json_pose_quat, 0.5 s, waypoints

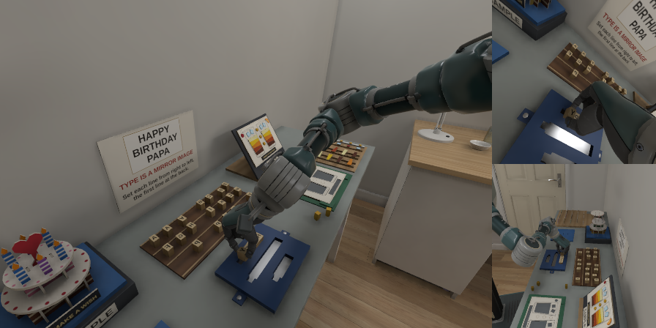R 453 -96 844, -13 4 -99, 95 -29 -14, 9, tips 16 30 124, 16 62 125, 6 45 63, -10 42 56, -22 42 51. Base. Camera 344 265 1284, 24 -84 -49, -96 -28 1
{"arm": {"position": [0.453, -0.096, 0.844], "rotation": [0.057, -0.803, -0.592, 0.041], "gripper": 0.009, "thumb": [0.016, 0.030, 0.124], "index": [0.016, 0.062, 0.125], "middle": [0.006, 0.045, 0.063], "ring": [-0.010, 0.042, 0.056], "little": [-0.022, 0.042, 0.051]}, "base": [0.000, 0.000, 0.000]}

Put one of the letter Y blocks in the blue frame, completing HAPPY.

{"arm": {"position": [0.451, -0.100, 0.839], "rotation": [0.028, -0.801, -0.592, 0.079], "gripper": 0.000, "thumb": [0.017, 0.042, 0.121], "index": [0.017, 0.052, 0.122]}}
